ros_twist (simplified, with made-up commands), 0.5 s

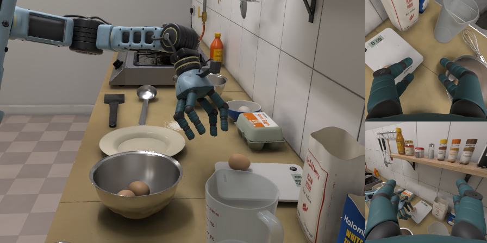R 516 -161 513, 83 55 -11, 56 -83 5, 112, tips 19 -66 131, 19 66 131, -19 66 131, -19 -66 131. L 603 36 153, 25 -57 -78, -82 -55 14, 52, tips 19 34 131, 19 -34 131, -19 -34 131, -19 34 131. Camera 470 -723 474, 10 92 -37, 100 -9 3

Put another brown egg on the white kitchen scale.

right_twist: {linear: {x: 0.000, y: 0.000, z: 0.000}, angular: {x: 0.00, y: 0.00, z: 0.00}}
right_gripper: {position: 0.112}
right_thumb: {thumb_x: 0.000, thumb_y: 0.000, thumb_z: 0.000}
right_index: {index_x: 0.000, index_y: 0.000, index_z: 0.000}
right_middle: {middle_x: 0.000, middle_y: 0.000, middle_z: 0.000}
right_ring: {ring_x: 0.000, ring_y: 0.000, ring_z: 0.000}
left_twist: {linear: {x: -0.134, y: -0.065, z: 0.017}, angular: {x: -0.12, y: 0.17, z: -0.70}}
left_gripper: {position: 0.052}
left_thumb: {thumb_x: 0.000, thumb_y: 0.000, thumb_z: 0.000}
left_index: {index_x: 0.000, index_y: 0.000, index_z: 0.000}
left_middle: {middle_x: 0.000, middle_y: 0.000, middle_z: 0.000}
left_ring: {ring_x: 0.000, ring_y: 0.000, ring_z: 0.000}
